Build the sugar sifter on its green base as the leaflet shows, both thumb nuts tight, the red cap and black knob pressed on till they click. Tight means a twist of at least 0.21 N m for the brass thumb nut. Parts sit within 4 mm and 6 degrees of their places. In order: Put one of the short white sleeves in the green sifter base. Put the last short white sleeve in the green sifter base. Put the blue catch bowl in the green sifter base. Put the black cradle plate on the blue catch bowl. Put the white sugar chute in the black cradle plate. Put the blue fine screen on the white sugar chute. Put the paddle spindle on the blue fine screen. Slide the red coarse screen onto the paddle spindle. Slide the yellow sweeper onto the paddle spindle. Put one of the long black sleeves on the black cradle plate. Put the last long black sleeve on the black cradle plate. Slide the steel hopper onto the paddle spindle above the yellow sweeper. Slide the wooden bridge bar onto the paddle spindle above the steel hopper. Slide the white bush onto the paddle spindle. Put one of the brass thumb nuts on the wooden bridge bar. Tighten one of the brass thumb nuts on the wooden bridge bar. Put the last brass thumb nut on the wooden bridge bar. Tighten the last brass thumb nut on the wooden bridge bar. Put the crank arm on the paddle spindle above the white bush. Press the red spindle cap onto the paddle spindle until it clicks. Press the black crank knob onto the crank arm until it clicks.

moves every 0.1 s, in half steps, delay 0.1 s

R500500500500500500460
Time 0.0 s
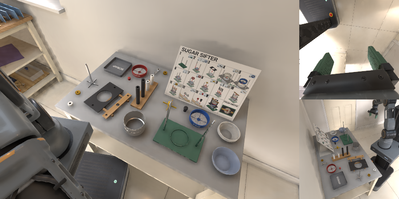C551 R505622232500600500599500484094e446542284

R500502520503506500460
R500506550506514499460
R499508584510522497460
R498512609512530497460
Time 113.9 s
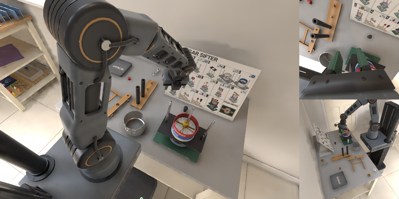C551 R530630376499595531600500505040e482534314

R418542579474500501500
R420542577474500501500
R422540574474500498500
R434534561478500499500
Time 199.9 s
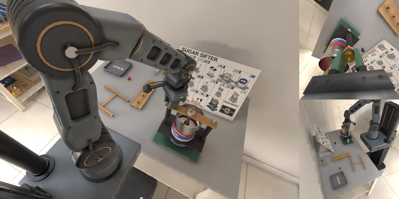C551 R531626345501600501467500594028e473531303

R502500501500592500500
R502500501500610500500
R502500501500614500500
R500500500502612501500
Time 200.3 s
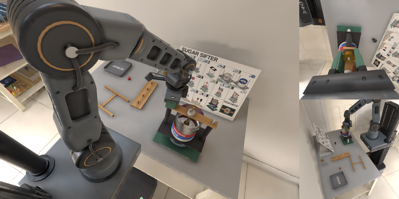C551 R531626345501600500545499589028e474531303

R500500500503614500500
R500500500501614498500
R500500500500612500500
R500500500502614501500
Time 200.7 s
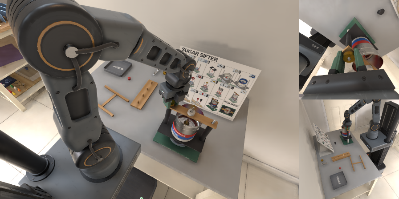C551 R531626345501600500594499534028e473531303

R500500500502614501500
R500500500500614500500
R500500500500614500500
R500500500502612501500
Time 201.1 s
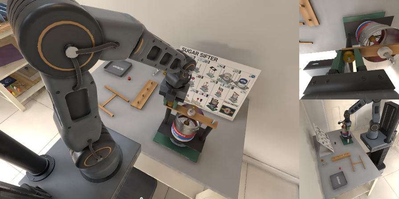C551 R531626345501600500580499440028e473531303

R500500500502614501500
R500500500500614500500
R500500500500614500500
R500500500502614501500
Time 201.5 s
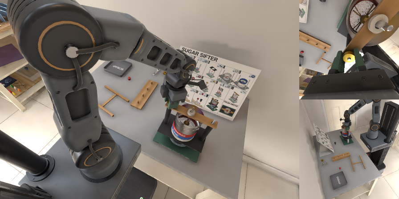C551 R531626345501600500516500401028e474531303

R500500500503614500500
R500500500501614498500
R500500500500614500500
R500500500500614500500
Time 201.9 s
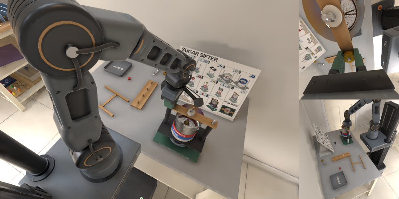C551 R531626345501600500426501433027e474531303

R500500500503614500500
R500500500503614500500
R500500500500614500500
R500500500500612500500
